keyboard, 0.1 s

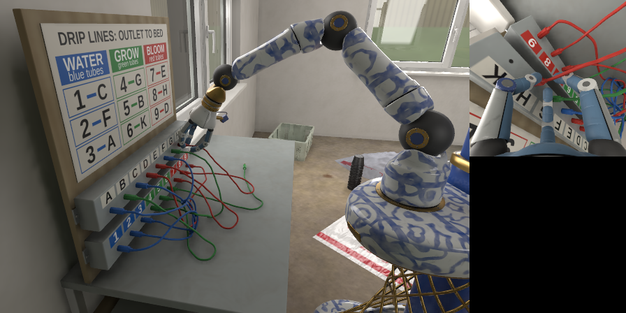R -149 358 912, -49 87 9, 16 19 -97, 23, tips 0 -20 147, 17 10 147, -16 10 146. Base. Camera 529, 0 40 92, 100 0 0

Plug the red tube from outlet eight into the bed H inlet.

> d1 r4 x1
